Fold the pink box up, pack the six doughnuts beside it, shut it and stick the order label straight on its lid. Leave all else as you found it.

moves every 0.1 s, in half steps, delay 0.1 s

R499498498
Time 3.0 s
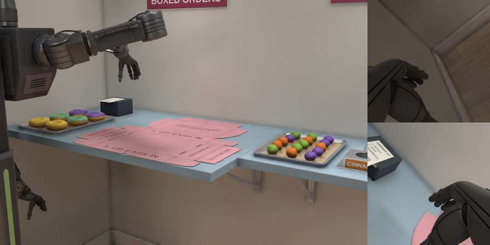C513 R438553696500600500544500590080t513490603i518589604m503590605r489590602l476588586e472499613 L331707692500600500457500410081t513510603i518411604m503410605r489410602l476412586e309595645

B498498500
L499498498 B494493498
B489485497
B483477495
B477470493
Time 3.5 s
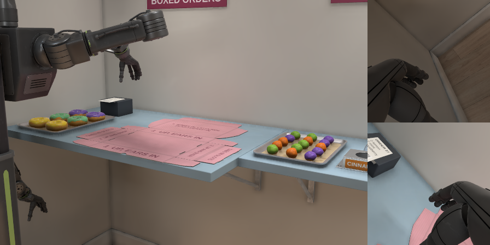C513 R440553691500600499544500590080t513490603i518589604m503590605r489590602l476588586e473499609 L333708688500600499456500410081t513510603i518411604m503410605r489410602l476412586e311595642

B472464492
B467458491
B463453490
B460449488
B458446488
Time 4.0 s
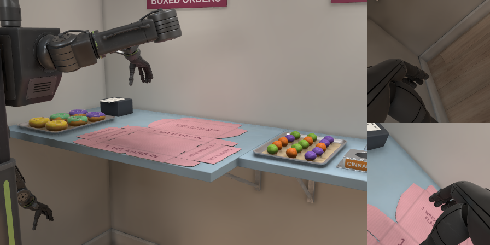C513 R457553660500600500547500588080t513490603i518589604m503590605r489590602l476588586e487499576 L350707661500600500453500412081t513510603i518411604m503410605r489410602l476412586e326595615

B456443487
R499500498 B455442487
B455443487
B456444488
L498500501 B458446488
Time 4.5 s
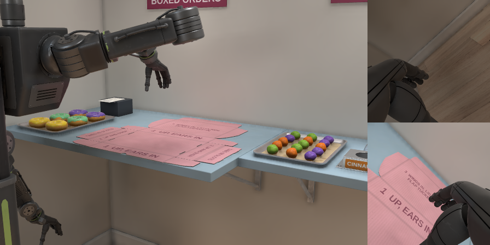C513 R476553621500600500551500586080t513490603i518589604m503590605r489590602l476588586e502499536 L369707627500600500449500414081t513510603i518411604m503410605r489410602l476412586e343595582

B460448488
B463452489
B467457491
B472464492
B477470493
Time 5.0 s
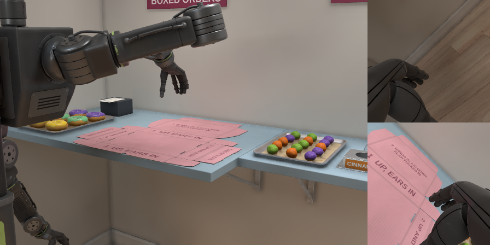C513 R489553591500600500554500584080t513490603i518589604m503590605r489590602l476588586e511499508 L382707601500600500446500416081t513510603i518411604m503410605r489410602l476412586e354595560

B482477495
B487484497
B493492498
hold
hold
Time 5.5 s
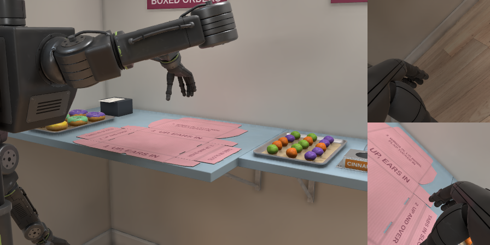C513 R494553579500600500555500583080t513490603i518589604m503590605r489590602l476588586e516499493 L387707590500600500445500417081t513510603i518411604m503410605r489410602l476412586e360595547

hold
hold
hold
hold
hold
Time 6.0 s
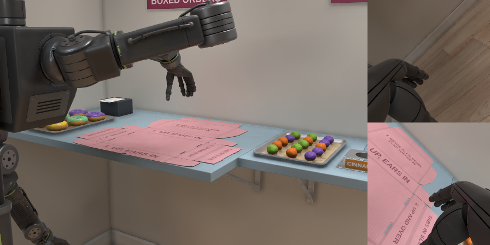C513 R494553579500600500555500583080t513490603i518589604m503590605r489590602l476588586e516499493 L387707590500600500445500417081t513510603i518411604m503410605r489410602l476412586e359595547

hold
hold
Le507496512
Le512490524
Le517486536
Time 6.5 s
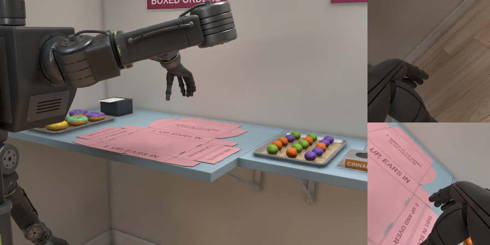C513 R494553579500600500555500583080t513490603i518589604m503590605r489590602l476588586e516499493 L387707590500600500445500417081t513510603i518411604m503410605r489410602l476412586e360595547

Le512488534
hold
hold
hold
hold
hold
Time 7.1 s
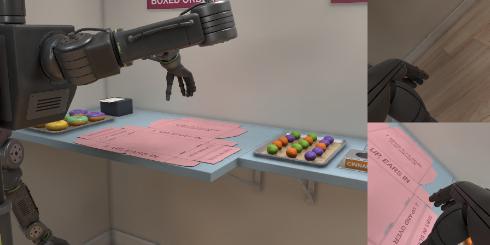C513 R494553579500600500555500583080t513490603i518589604m503590605r489590602l476588586e516498493 L387707590500600500445500417081t513510603i518411604m503410605r489410602l476412586e362593552

Le503498510
Le505494522
Le506492529
L499498498
Le502496514
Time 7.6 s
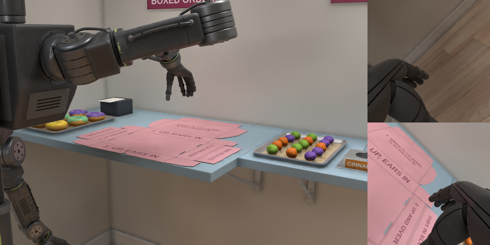C513 R494553579500600500555500583080t513490603i518589604m503590605r489590602l476588586e516498493 L387707590500600500445500417081t513510603i518411604m503410605r489410602l476412586e363592556

hold
hold
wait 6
L498498501
L486496512504496499500
L457488533510488497500
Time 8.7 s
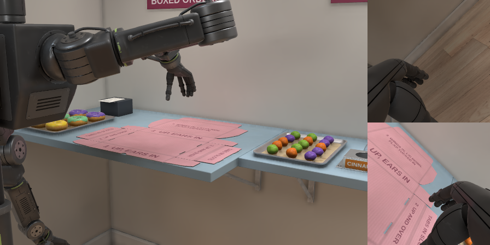C513 R494553579500600500555500583080t513490603i518589604m503590605r489590602l476588586e516498493 L387707590500600500445500417081t513510603i518411604m503410605r489410602l476412586e363592557

L417476563523478494500e458506478
L375454596538470489500
L337424620550464485500
L307380640564464480500
L292330644576468476500
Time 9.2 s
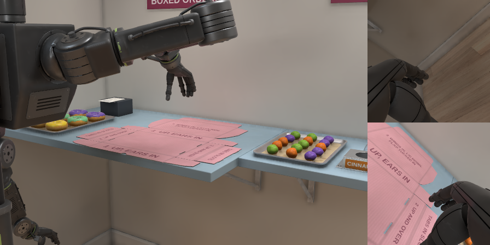C513 R494553579500600500555500583080t513490603i518589604m503590605r489590602l476588586e516498493 L369701606504598519459519411081t513510603i518411604m503410605r489410602l476412586e353593552

L300278638588478471500e376482442
L327230618592492467500e369468442
L370198587594510463500e369456445
L420184554590526461500e378446450
L466190518583538459500e390442459
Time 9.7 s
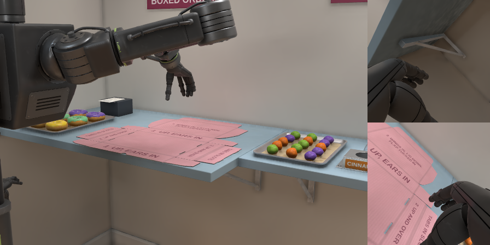C513 R494553579500600500555500583080t513490603i518589604m503590605r489590602l476588586e516498493 L328646637521562575482578440081t513510603i518411604m503410605r489410602l476412586e321586537

L504214489572546458500e405438467
L527254467559550461500e420442476
L537300457547548466500e436448486
L537352457535540473500e454460491
L526404465523528481500e471472496
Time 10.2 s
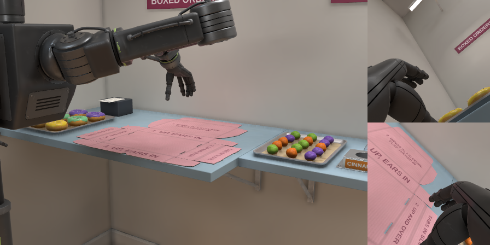C513 R494553579500600500555500583080t513490603i518589604m503590605r489590602l476588586e516498493 L331590634558515580495599484081t513510603i518411604m503410605r489410602l476412586e303574531

L515450480
hold
hold
L500498497
hold
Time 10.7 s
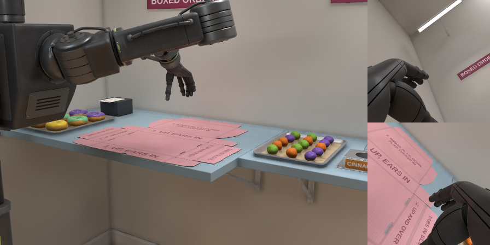C513 R494553580500600500555500583080t513490603i518589604m503590605r489590602l476588586e516498493 L334581631566506575501600492081t513510603i518411604m503410605r489410602l476412586e301572531

hold
L509496505499502498500
L537486529497508497500
L585468565494518492500e498506572
L637444597491530492500e496502618
L683422613485538494500e498486655
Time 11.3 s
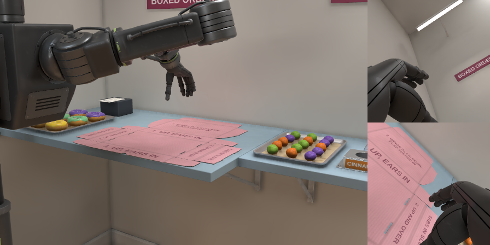C513 R494553579500600500555500583080t513490603i518589604m503590605r489590602l476588586e516498493 L346576640572505569503599489081t513510603i518411604m503410605r489410602l476412586e302573541

L710402612481544505500e501464676
L716394594477544519500e501436683
L695398569476538533500e498408673
L657414549476528546500e493386649
L609436534480516551500e488378617
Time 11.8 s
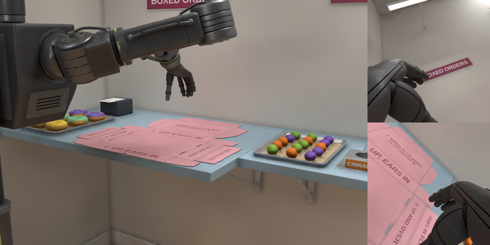C513 R494553580500600500556500583080t513490603i518589604m503590605r489590602l476588586e516498493 L390557659587525543485595474081t513510603i518411604m503410605r489410602l476412586e302560578

L563456526483506548500e487384584
L528474518486498540500e487406553
L507486512492496528500
hold
hold
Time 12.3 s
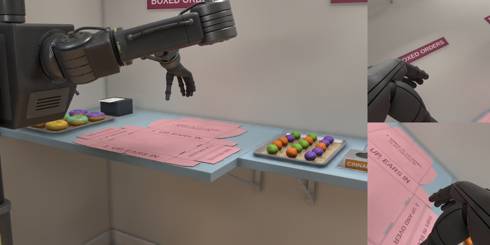C513 R494553580500600500555500583080t513490603i518589604m503590605r489590602l476588586e516498493 L398552663577551538460585466081t513510603i518411604m503410605r489410602l476412586e300542590

hold
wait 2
L499496496
L499496493
hold
hold
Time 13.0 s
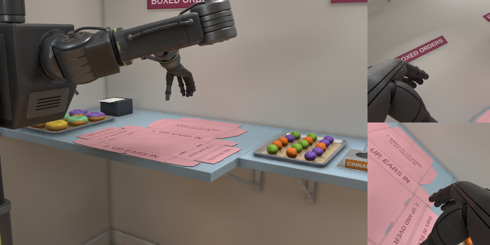C513 R494553580500600500555500583080t513490603i518589604m503590605r489590602l476588586e516498493 L398552663577551538460585466081t513510603i518411604m503410605r489410602l476412586e300542590

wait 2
L502500499497498503500
L507508505493496504500
L516522513484492506500
L525536521475488508500
L538550523466486512500
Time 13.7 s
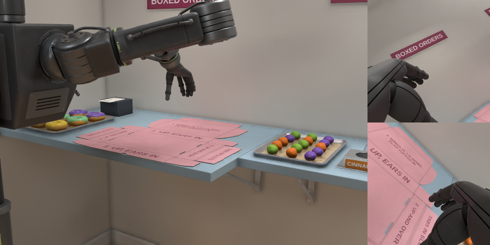C513 R494553580500600500555500583080t513490603i518589604m503590605r489590602l476588586e516498493 L399554664575555537459582460081t513510603i518411604m503410605r489410602l476412586e301542590

L549560522460484518500
L561568517456486526500e553504545
L569570508454488533500e565500553
L571568498454490541500e571488558
L565562488456490547500e575476560
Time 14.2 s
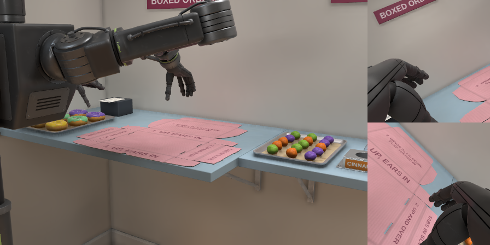C513 R494553580500600500555500583080t513490603i518589604m503590605r489590602l476588586e516498493 L412571668558579521451554431081t513510603i518411604m503410605r489410602l476412586e314544601

L553550482461492553500e573462556
L537536479466492557500e573452554
L519520482472492557500e569442549
L501506486478492555500e560438541
L490496491484492550500e550440532
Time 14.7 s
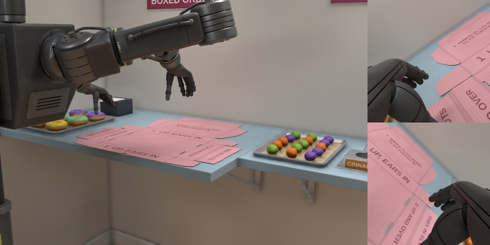C513 R494553580500600500555500583080t513490603i518589604m503590605r489590602l476588586e516498493 L419580664521598502443513419081t513510603i518411604m503410605r489410602l476412586e328534612

L483490496490492542500e540448524
L485488497494494531500e532458517
L487490497497496521500
hold
hold
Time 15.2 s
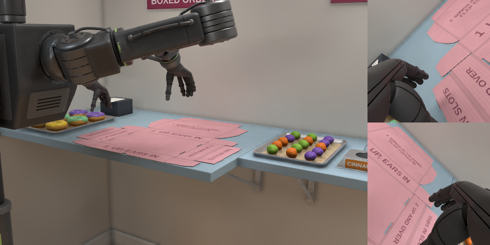C513 R494553579500600500555500583080t513490603i518589604m503590605r489590602l476588586e516498493 L415578663498600497445496416081t513510603i518411604m503410605r489410602l476412586e334525615

hold
R504502499 L501502502
R529524507 L511524517
R558548520 L524550535
R580568527498500501500 L532572548
R591574531 L534574550
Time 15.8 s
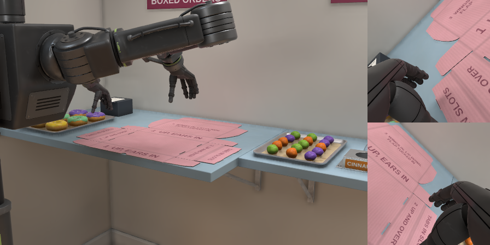C513 R499558581500600500555501583080t513490603i518589604m503590605r489590602l476588586e517502493 L418583667498600497445496417081t513510603i518411604m503410605r489410602l476412586e340529616

R590576530 L524552535
R588574528500500500500e500532526 L510524515
R587574527
R587572529
R590574530500500500500 L499498498502500499500
